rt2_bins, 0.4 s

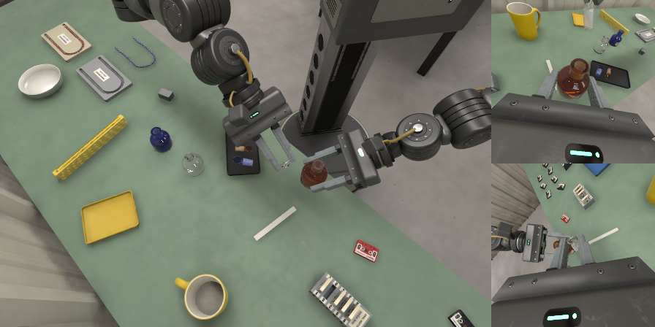R 481 -397 230, 58 44 -68, 28 -90 -34, 20. L 480 -321 136, 0 -87 -50, -100 0 0, 54. Camera 719 -492 707, -45 5 -89, 14 99 -2

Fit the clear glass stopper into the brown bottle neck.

0 126 167 134 109 89 171 255 128 128 128 128 128 128 153
